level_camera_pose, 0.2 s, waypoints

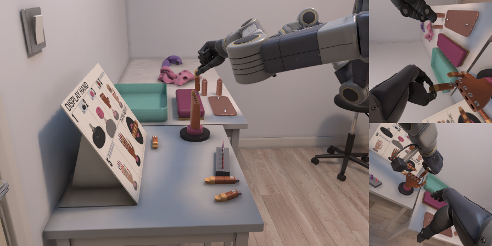R 270 273 1161, -19 98 1, -98 -20 8, 96, tips 15 -12 123, 21 106 124, 4 106 125, -13 107 122, -28 104 102. L 51 264 1105, -76 65 -4, 6 1 -100, 5, tips 15 -33 124, 16 -62 125, 6 -45 63, -10 -42 57, -22 -41 51. Base. Camera 494, 0 38 92, 100 0 0
R568568540481598501402480508096t500500500i500500500m500500500r500500500l500500500 L513566526424565496506501400005t500500500i500500500m500500500r500500500l500500500 B500500500

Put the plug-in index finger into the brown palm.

L511567527422562495506500400000t501490497i501510497l501501501
